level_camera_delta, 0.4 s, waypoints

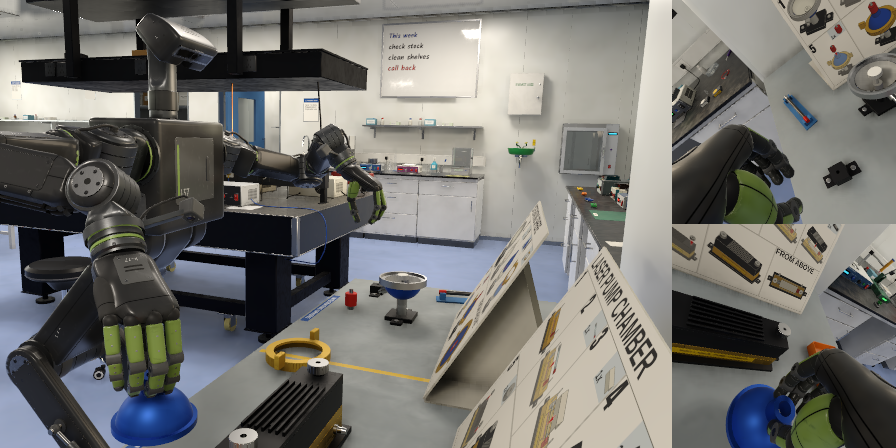R -195 264 557, 1 100 0, 62 0 -78, 20, tips 15 31 124, 22 67 126, 4 66 125, -12 62 122, -28 64 110. L 78 198 1339, 0 100 0, -96 0 28, 21, tips 15 -29 124, 21 -65 125, 4 -65 125, -13 -66 121, -28 -68 109. Base. Camera 379, 0 16 99, 100 -2 0

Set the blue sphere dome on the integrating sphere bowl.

R505463506500496499485t502518494i499487496m501494498r500501499 L500500500500500500501t500500500i500499500m500500500r500500500l500500500 B500500500
